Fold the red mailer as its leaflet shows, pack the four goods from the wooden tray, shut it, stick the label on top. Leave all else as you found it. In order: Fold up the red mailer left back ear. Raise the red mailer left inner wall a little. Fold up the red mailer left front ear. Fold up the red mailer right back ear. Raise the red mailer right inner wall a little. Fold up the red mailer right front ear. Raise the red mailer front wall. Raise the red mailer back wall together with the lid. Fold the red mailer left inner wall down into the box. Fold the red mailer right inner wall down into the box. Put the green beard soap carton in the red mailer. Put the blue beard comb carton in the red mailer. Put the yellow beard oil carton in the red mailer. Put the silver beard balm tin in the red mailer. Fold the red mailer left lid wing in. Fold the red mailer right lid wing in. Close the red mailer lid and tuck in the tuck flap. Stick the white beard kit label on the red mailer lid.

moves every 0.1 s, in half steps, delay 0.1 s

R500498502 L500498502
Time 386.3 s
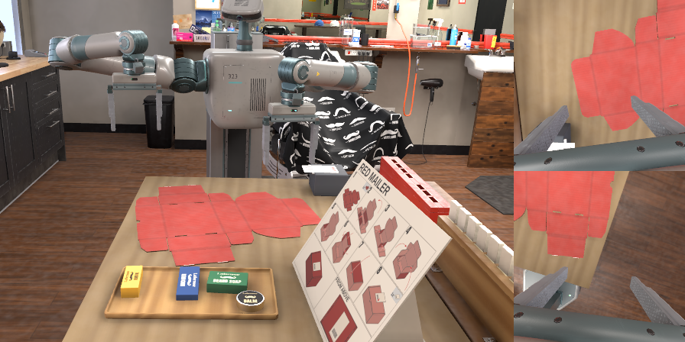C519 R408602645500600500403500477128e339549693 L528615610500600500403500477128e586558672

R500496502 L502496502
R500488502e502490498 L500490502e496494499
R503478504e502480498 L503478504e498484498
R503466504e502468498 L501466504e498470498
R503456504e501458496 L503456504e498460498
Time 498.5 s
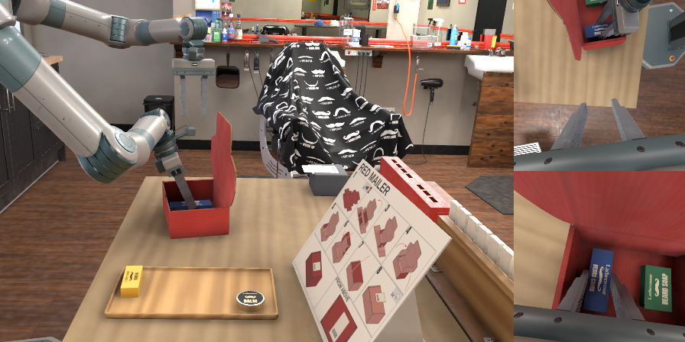C519 R457648603536593509527499404044e423583512 L452591658500600500403500474050e380530704

hold
hold
hold
hold
R498462498
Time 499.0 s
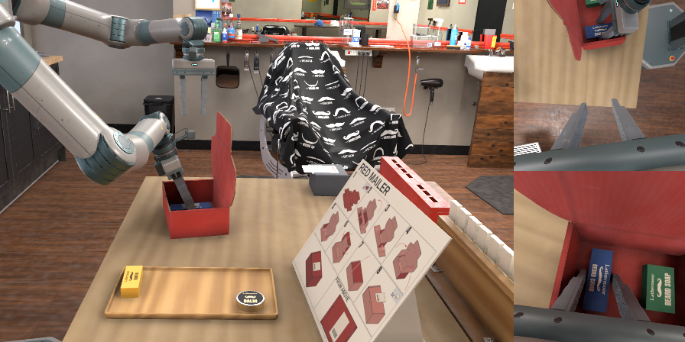C519 R457650603536593510527500404054e423584511 L452591658500600500403500474050e380530704

R498424498
R499378494e539466500
R496354480498498500500e547458493
R493354446498488500500e552454453
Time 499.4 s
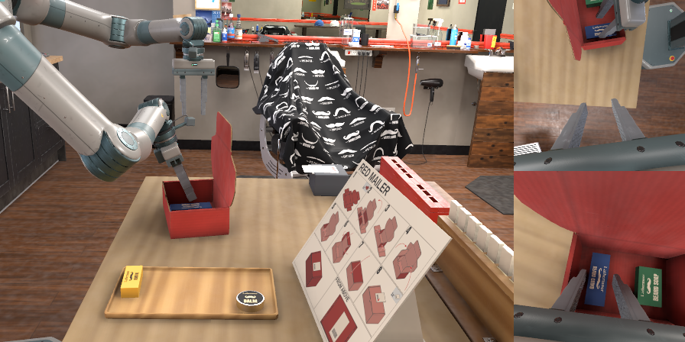C519 R457637602537593510527500404054e425582511 L452591658500600500403500474050e380530704

R488374407498474500500e546456405
R482418367500456500500e535460346
R477456341500442500490e518458305
R474484328498434502500e499450280
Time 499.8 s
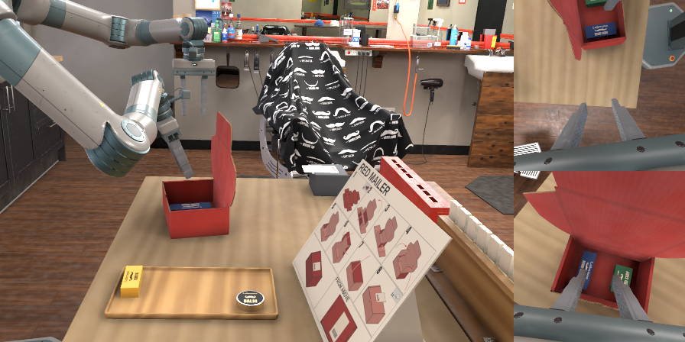C519 R455618588535592516542500409054e433575498 L452591658500600499403500474050e380530704

R471496324498432502500e484434273
R469500325498430500500e466418274
R469502325500430500500e452400279
R469502325500430500500
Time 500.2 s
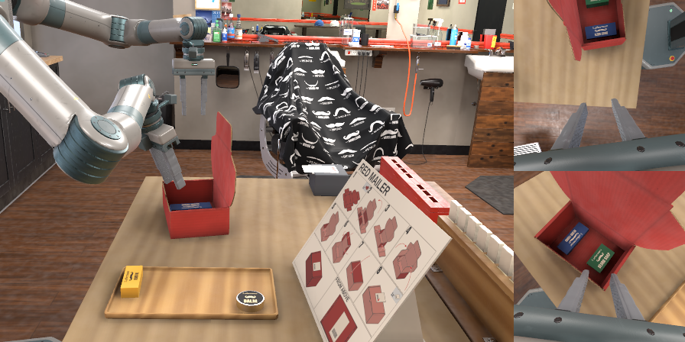C519 R451617560526593527573499432044e431565462 L452591658500600500403500474050e380530704

R469502323500430502500
R467502323500430502500
R469502325500430500500
R470502329500432500500
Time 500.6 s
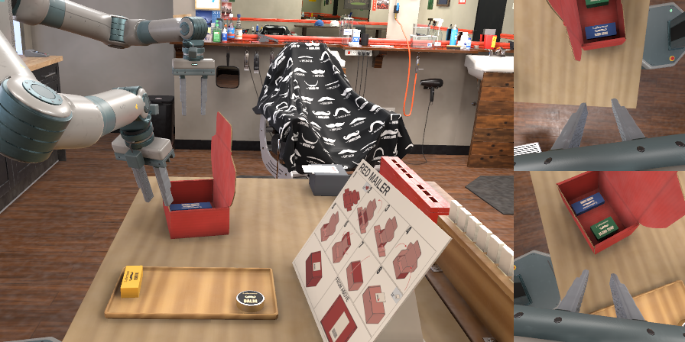C519 R446618530513593535594500465044e420546428 L452591658500600500403500474050e380530704

R471506330500434500500
R474524338500438500500
R476548350500446500500
R480572388500462500500
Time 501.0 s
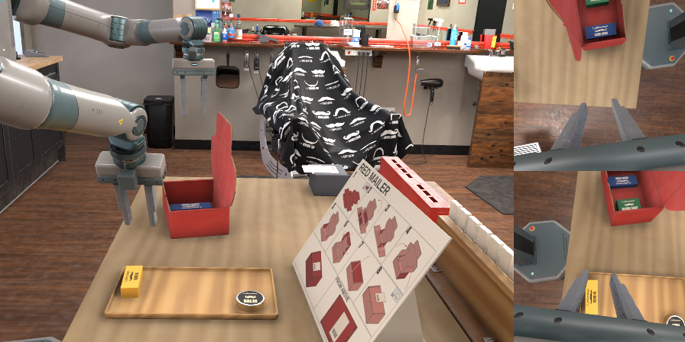C519 R442620503499593538600500501044e405527410 L452591658500600500403500474050e380530704

R486582431
R492564469
hold
hold
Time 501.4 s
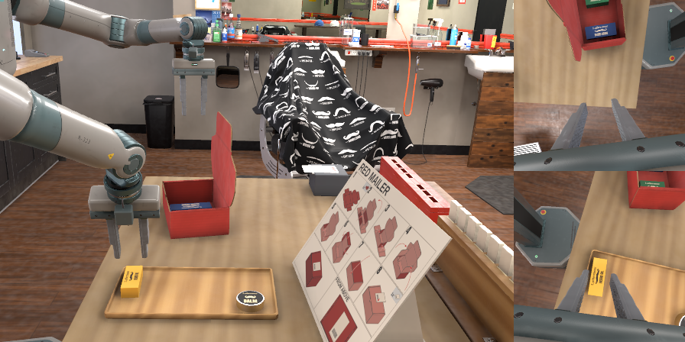C519 R440632491494592538599500514044e400525407 L452591658500600500403500474050e380531704

hold
hold
hold
hold
R498498502
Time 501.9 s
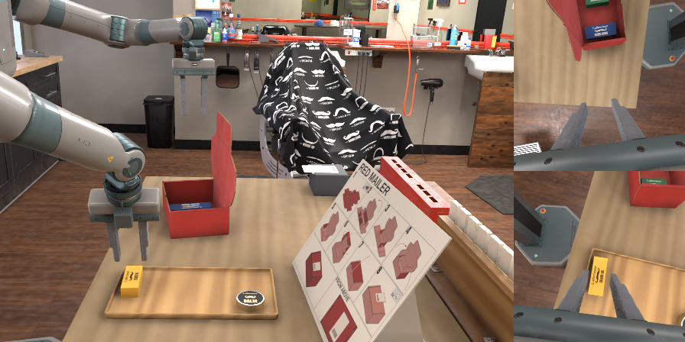C519 R440633491495593537599500514044e400526407 L452591658500600500403500474050e380530704

R497498505
R497498507
hold
hold
hold
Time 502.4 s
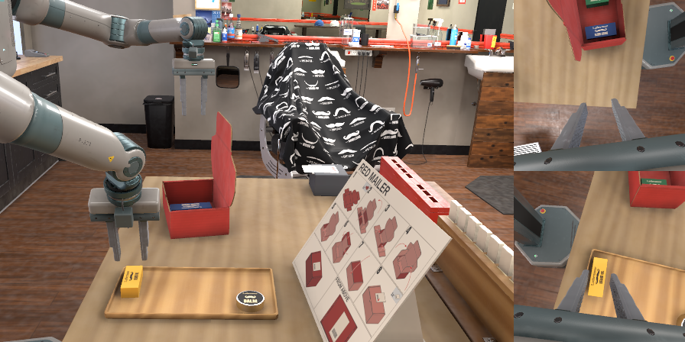C519 R440633491495593537599500514044e401526407 L452591658500600500403500474050e380530704

R498528500
R496558503
R495578503
R496574503
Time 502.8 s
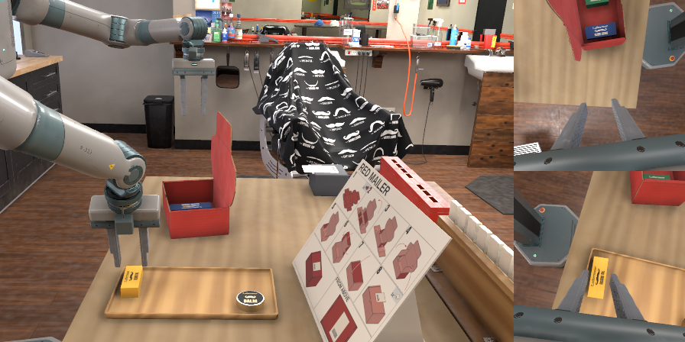C519 R440639492494593537599500514044e401529408 L452591658500600500403500474050e380530704

R498550500
hold
hold
R498500500500500498496
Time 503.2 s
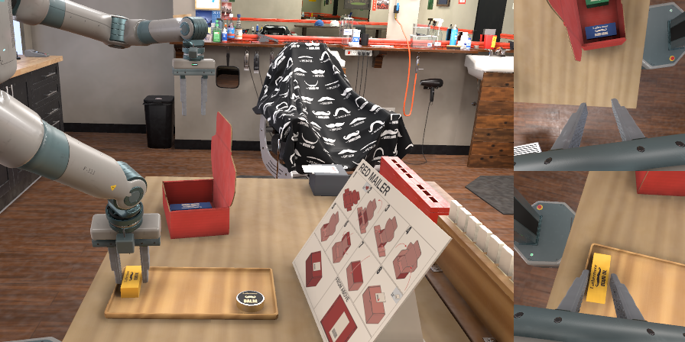C519 R440647492494593537599500514044e403534411 L452591658500600500403500474050e380530704

R498498500
hold
hold
R498498500500502500496
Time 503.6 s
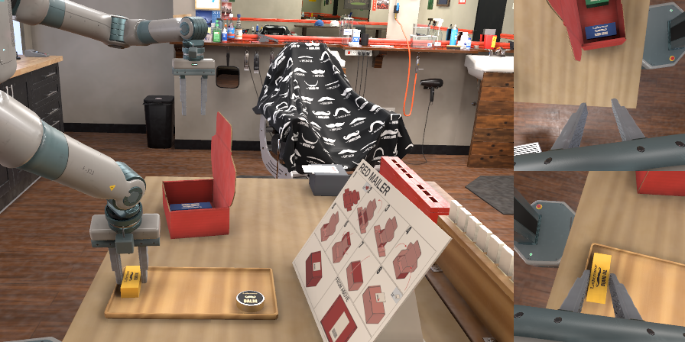C519 R440647492495593537599500514040e403534411 L452591658500600500403500474050e380530704

hold
R498498500500500500496
hold
R498498500498500500496
R498498500498500500505
